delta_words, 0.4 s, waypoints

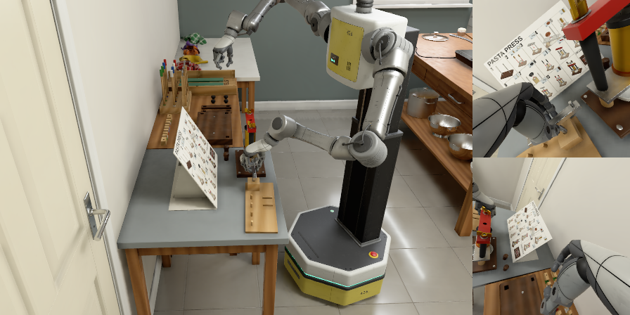R -61 635 1921, 0 100 0, -70 0 -72, 20, tips 16 26 122, 17 76 123, 7 47 80, -11 43 71. L 68 901 1429, 0 100 0, 100 0 -2, 10, tips 17 -38 134, 25 -65 135, 7 -64 135, -11 -44 67. Base. Camera 1007, 0 51 86, 100 0 0

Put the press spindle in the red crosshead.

R right 0 tipaway 0 open 1t500500500i500501500m500500500r500500500 L up 68 away 6 cw 4 close 10t503474489i498513495m499514494r500499496 B500500500
